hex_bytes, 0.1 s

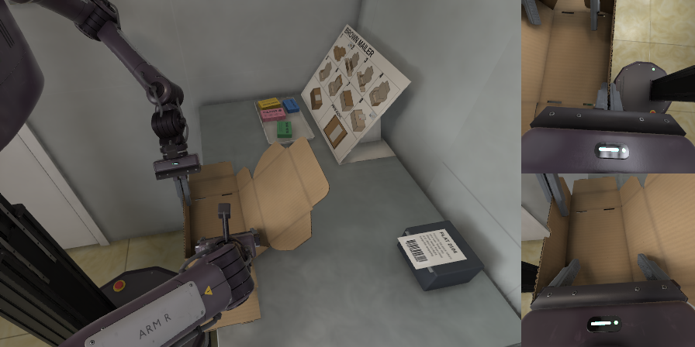R -92 622 404, -12 69 72, 98 -2 18, 108. L -214 619 516, 14 82 -55, -98 4 -20, 3. Base. Camera 1456, -2 71 71, 100 2 0

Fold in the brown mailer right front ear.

7F57D181280780A7F44AA800800800800800800FFF800800800
